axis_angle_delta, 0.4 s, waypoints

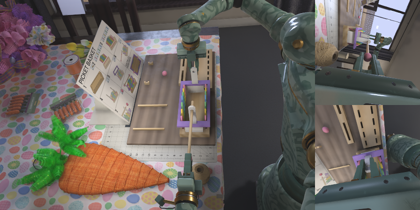R 484 -274 166, -1 -1 -100, -100 0 1, 15. L 486 157 163, 0 -100 -1, 0 -1 100, 22. Base. Camera 390 654 1011, 20 -64 -74, -98 -11 -16

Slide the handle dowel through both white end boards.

right position: 0.0 0.4 0.0; rotation: 0.96 -0.12 0.25 0.6
left position: -0.4 -7.3 0.0; rotation: -0.54 0.83 -0.17 0.1; gripper: 0.0
base: 0.0 0.0 0.0
